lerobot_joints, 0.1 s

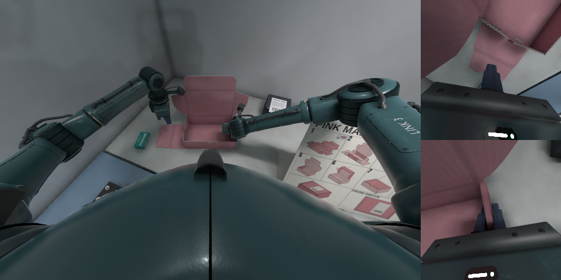R joints 79 23 -122 92 30 -59 104, 537 -111 26, 63 -6 -78, -3 -100 6, 12. L joints 56 31 -60 82 59 -94 -37, 522 188 95, 3 -1 -100, -98 -21 -3, 0. Torso joints 452. Base. Head 0 56. Camera 97 1 568, 56 0 -83, 0 -100 0
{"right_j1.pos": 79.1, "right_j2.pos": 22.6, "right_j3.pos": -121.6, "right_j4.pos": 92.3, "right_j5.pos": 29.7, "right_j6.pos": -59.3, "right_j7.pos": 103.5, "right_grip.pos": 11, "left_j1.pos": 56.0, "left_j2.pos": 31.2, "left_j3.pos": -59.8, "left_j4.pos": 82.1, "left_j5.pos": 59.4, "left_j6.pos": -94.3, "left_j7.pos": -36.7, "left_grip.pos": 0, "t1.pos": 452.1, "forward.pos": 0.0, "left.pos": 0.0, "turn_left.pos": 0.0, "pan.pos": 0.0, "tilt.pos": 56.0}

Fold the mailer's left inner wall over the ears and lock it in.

{"right_j1.pos": 76.7, "right_j2.pos": 21.5, "right_j3.pos": -122.8, "right_j4.pos": 90.1, "right_j5.pos": 25.1, "right_j6.pos": -60.4, "right_j7.pos": 106.4, "right_grip.pos": 8, "left_j1.pos": 54.9, "left_j2.pos": 32.4, "left_j3.pos": -56.5, "left_j4.pos": 78.7, "left_j5.pos": 57.9, "left_j6.pos": -95.0, "left_j7.pos": -22.8, "left_grip.pos": 0, "t1.pos": 451.0, "forward.pos": 0.0, "left.pos": 0.0, "turn_left.pos": 0.0, "pan.pos": 0.0, "tilt.pos": 55.9}
